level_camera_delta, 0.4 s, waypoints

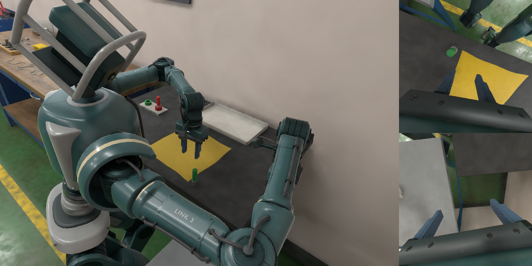R 230 530 482, 0 100 -1, 53 1 85, 110. L -6 600 743, -1 100 0, -84 -1 54, 46. Base. Camera 710, 3 57 82, 100 -4 0

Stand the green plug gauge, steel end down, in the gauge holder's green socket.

R500500500 L521510445500498500500 B500500500
